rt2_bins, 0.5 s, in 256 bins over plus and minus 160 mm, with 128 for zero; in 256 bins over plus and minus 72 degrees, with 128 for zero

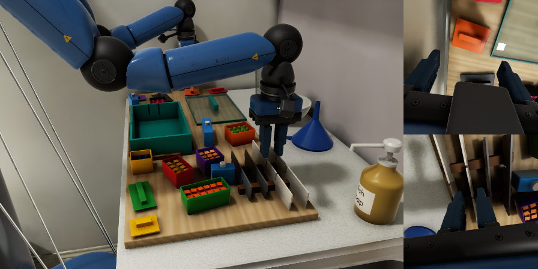R 624 -255 98, 0 0 -100, -100 -1 0, 21. L 528 357 107, 0 0 -100, 0 -100 0, 94. Base. Camera 370 -827 445, 16 88 -45, 98 -18 -2

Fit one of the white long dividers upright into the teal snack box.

0 127 127 116 128 128 127 198 128 128 128 128 128 128 0 128 128 128
